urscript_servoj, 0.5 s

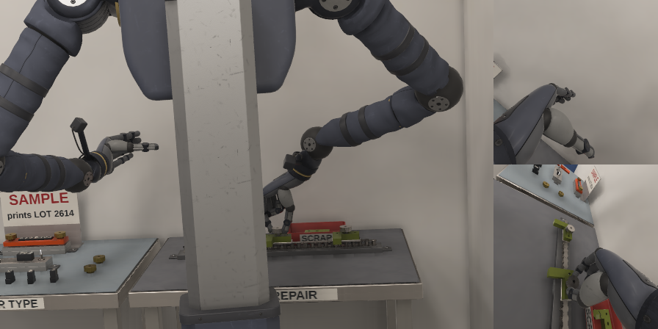R joints 28 46 -70 99 47 -33 -4, 413 -132 63, -1 0 -100, 55 83 0, 11, tips 14 28 124, 15 64 125, 7 45 63, -10 42 56, -22 42 51. L joints -16 37 -20 106 16 20 98, 457 158 277, 39 -92 6, -91 -40 -11, 96, tips 15 12 123, 21 -106 124, 4 -106 125, -13 -107 122, -28 -104 102. Torso joints 930. Camera -1419 21 527, 98 -5 -17, -6 -100 -6
servoj([0.4808, 0.8049, -1.2271, 1.7301, 0.8193, -0.5791, -0.0760]) # right
rq_move(225) # right
set_thumb([0.014, 0.028, 0.124]) # right
set_index([0.015, 0.064, 0.125]) # right
set_middle([0.007, 0.045, 0.063]) # right
set_ring([-0.010, 0.042, 0.056]) # right
set_little([-0.022, 0.042, 0.051]) # right
servoj([-0.2779, 0.6417, -0.3453, 1.8481, 0.2752, 0.3472, 1.7132]) # left
rq_move(0) # left
set_thumb([0.015, 0.012, 0.123]) # left
set_index([0.021, -0.106, 0.124]) # left
set_middle([0.004, -0.106, 0.125]) # left
set_ring([-0.013, -0.107, 0.122]) # left
set_little([-0.028, -0.104, 0.102]) # left
set_torso([0.930])

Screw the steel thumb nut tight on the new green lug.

servoj([0.0021, 0.4674, -0.7434, 1.8544, -0.1493, -1.0824, 0.8976]) # right
rq_move(255) # right
set_thumb([0.019, 0.048, 0.118]) # right
set_index([0.018, 0.046, 0.119]) # right
set_middle([0.007, 0.044, 0.064]) # right
set_ring([-0.010, 0.043, 0.055]) # right
set_little([-0.021, 0.042, 0.051]) # right
servoj([-0.2777, 0.6432, -0.3448, 1.8461, 0.2761, 0.3494, 1.7148]) # left
